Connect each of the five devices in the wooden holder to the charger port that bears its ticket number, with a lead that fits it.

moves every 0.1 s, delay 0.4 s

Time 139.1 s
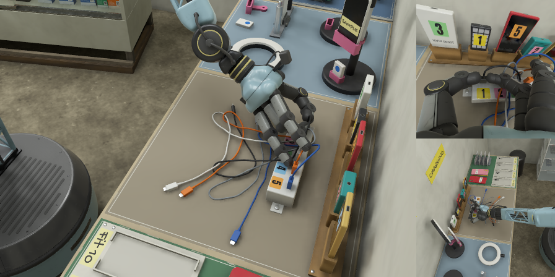C547 R554662411577545454456485412010t500479658i530600674m500511661r470601674e438557506

R499509499i500498501
R499505499500500500500t500510495i500507496m500487492r500504497
R500502500t500505498i500517491m500498497r500514491
R500501500t500501499i500522487m500506499r500520486
Ri500520487m500507500r500516489
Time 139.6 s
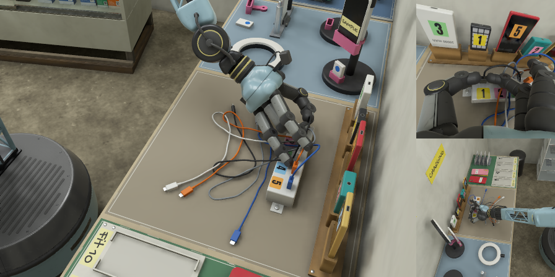C547 R554662411576545454455485412010t500479658i530595676m500511661r470600674e438557506

Ri500513490m500507500r500512490
Ri500509493r500507494
Rm500501500
R500499500t500499500m500501500
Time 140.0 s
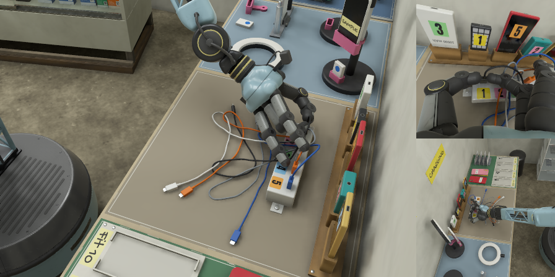C547 R554662412576545454456485412012t500479658i530613666m500514660r470615664e438557506

R497497501
R494493503500499501500e497491502
R488486506500497504500r500501500e493475498
R484480508500496507500e489460493
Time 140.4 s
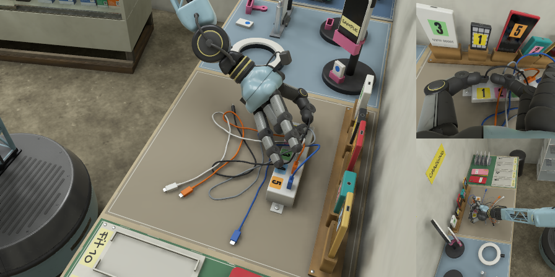C547 R554662411576545454455485412017t500479657i530624658m500519660r470624657e438557506

R481477506500494511500e487451485
R481476505499493513500e485445475
R481476501499492515500e482441462
R481476498500492515500e480441450
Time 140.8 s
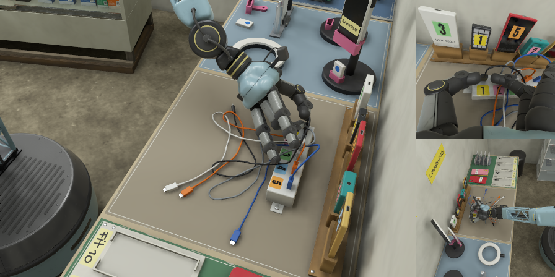C547 R550658413576548456458484411018t500479657i530624658m500520660r470625656e435548506

R484477495500492515500
R487480494500493513500
R489483494500493511500
R490486493500493511500
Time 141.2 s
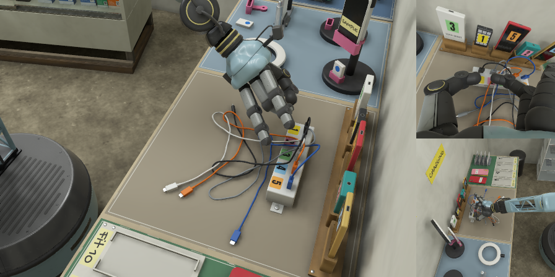C547 R542649415570561462471476407018t500479657i530624658m500520660r470625657e428525494

R491486491500494510500
R492488490500495509500
R493489491501494509500
R493489489501494509500e484489448
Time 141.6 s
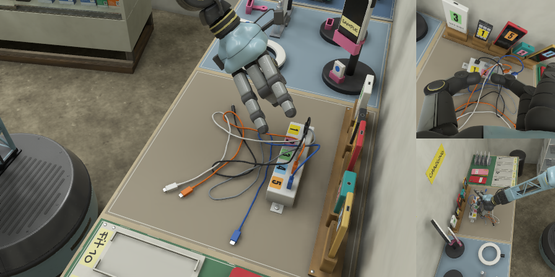C547 R536641413562572468485471405018t500479657i530624658m500520660r470625657e420510473

R490489484500493510500e484492452
R489490483500492512500e486496456
R488491477499491512500e488499460
R487493471498489513500e489502461
